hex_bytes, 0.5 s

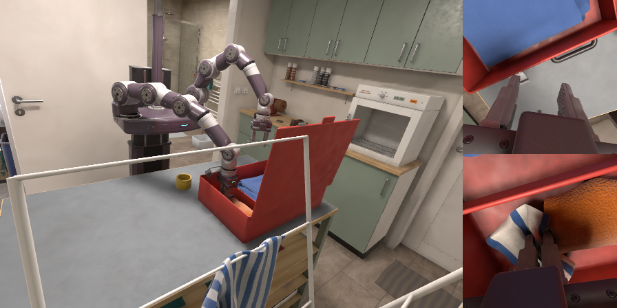R 47 583 899, 0 100 1, 55 1 -83, 10. L 192 392 1134, 0 100 -7, -100 -1 -6, 52. Base. Camera 1462, 5 38 92, 99 -13 0

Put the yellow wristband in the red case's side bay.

7FC8107D88047F8803CB5800800800800800800731800800800
